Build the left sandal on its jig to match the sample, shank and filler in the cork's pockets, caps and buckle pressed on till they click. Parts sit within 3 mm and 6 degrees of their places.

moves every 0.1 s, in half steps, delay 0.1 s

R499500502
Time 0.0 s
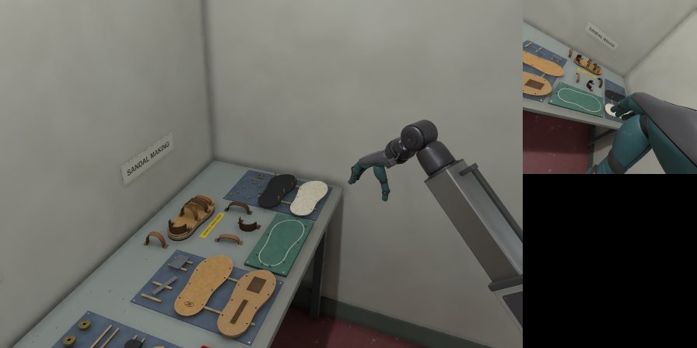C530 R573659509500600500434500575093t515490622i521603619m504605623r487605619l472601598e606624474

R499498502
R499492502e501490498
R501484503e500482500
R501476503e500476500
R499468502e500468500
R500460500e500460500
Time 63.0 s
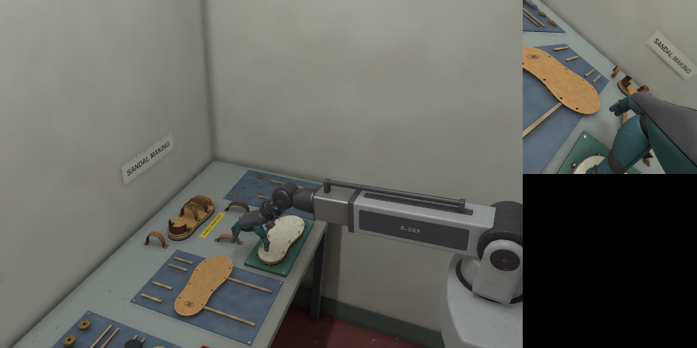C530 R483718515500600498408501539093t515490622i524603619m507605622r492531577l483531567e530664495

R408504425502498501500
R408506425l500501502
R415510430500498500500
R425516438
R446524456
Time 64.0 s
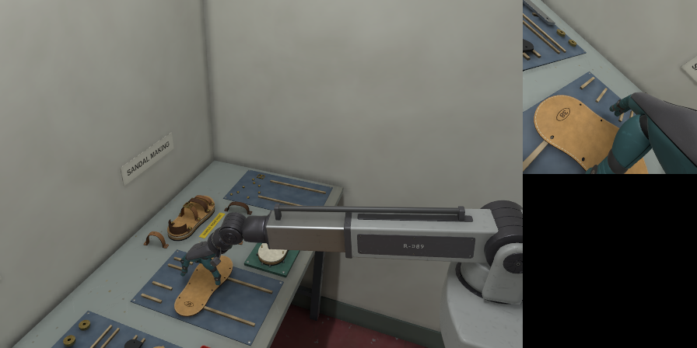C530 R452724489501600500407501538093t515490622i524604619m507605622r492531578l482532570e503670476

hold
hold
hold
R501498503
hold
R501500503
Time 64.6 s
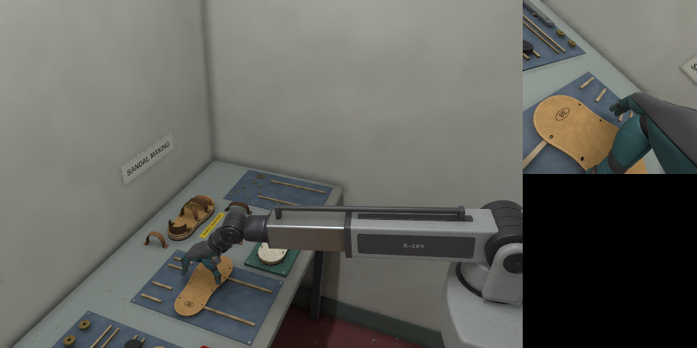C530 R452724490500600500407501538093t515490622i524604619m507605622r492531578l482532570e503669476

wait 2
R502516501500498500500
R502534501
R502538501
R502532501
R499516502
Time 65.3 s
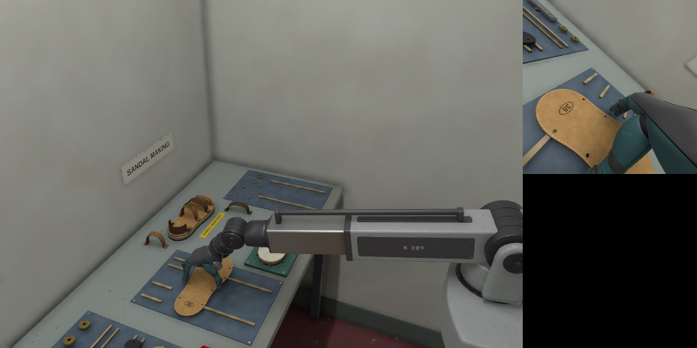C530 R452730489500600500407501537093t515490622i524604619m507605622r492531578l482532570e503676476

R499506502
hold
Rt500504500i500497501m500495500
Rt500505500i500496501m500494500
Rt500505500i500496501m500494500
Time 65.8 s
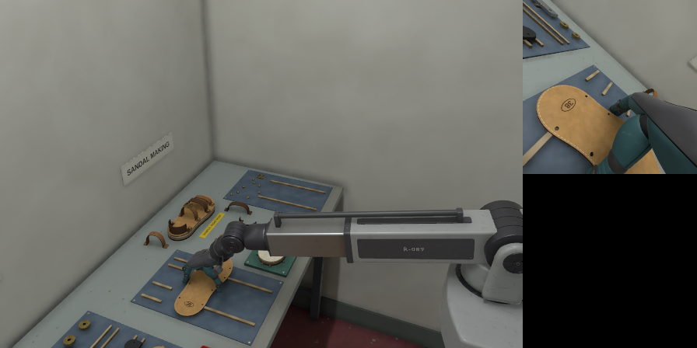C530 R452732489500600500407501537093t515492622i524602620m507603623r492531578l482532570e503676476

Rt500499500m500499500
Rt499501500i500503499m500498500
Rt500509501i499500500m500494501r500500498l500500499
Rt500518501i499496501m499491501r500499496l501499496
Rt500522501i499493502m499488501
Rt500519501m500487501r500499496l502499496
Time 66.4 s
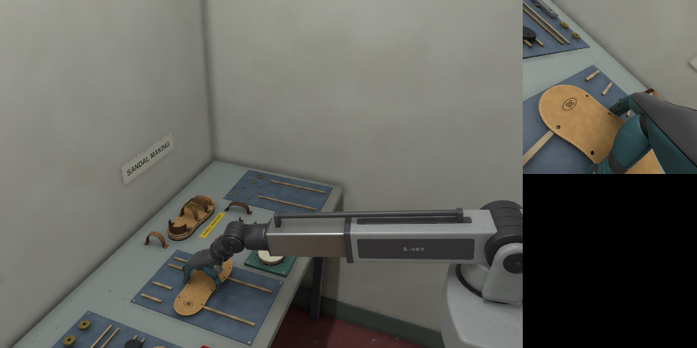C530 R452732489500600500407501537090t516496622i523601620m506602622r492531576l482532568e503676476

Rt500519501i500493502m500485501r500499496l502500496
Rr500499496l501500496
Rm500486501r500499496l501499496
Rr500499496l500499496
Rt499519501r500499496l500500496
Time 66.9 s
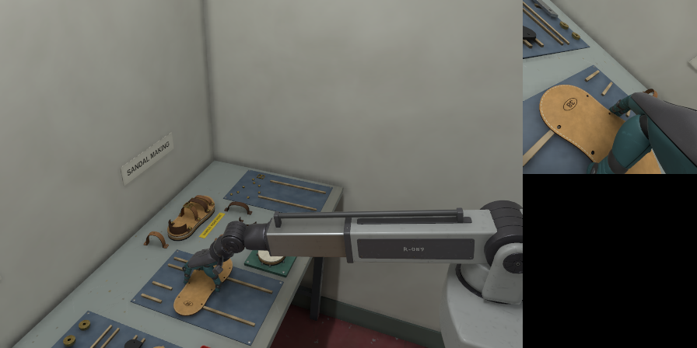C530 R452732489500600500407500537090t516496622i524600620m506601622r492529570l483530560e503676476

Rr500499496
R500502500r500499496l500500498
Rr500500496l501500498
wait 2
R501478503r500500497
R505452504
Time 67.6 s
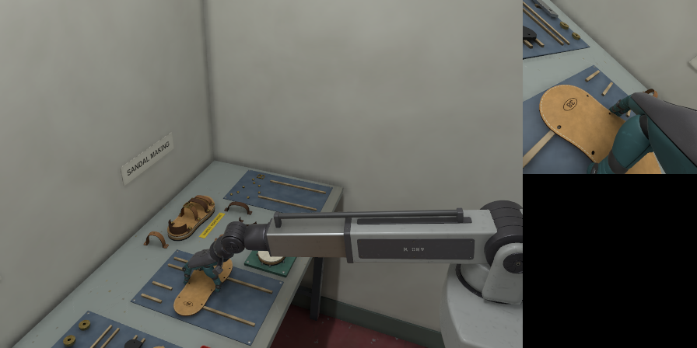C530 R452731489500600500407500537090t515496622i524600620m506601622r492529565l484531556e503676476

R519434518
R538432536500502500500
R564456556
R587486575
R595498583500502500500
